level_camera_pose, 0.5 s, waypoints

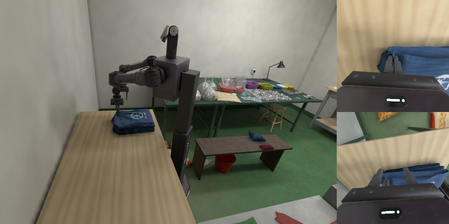R -378 696 1531, 3 98 -21, 98 1 20, 59. L -396 766 1403, 2 100 1, 98 -2 18, 4. Base. Camera 852, 4 46 89, 100 -9 0
R405674633503598479598501520059 L401691601502600501598498518004 B500500500

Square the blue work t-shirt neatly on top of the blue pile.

R405674633503598480598501520059 L404680598495599512598503518005
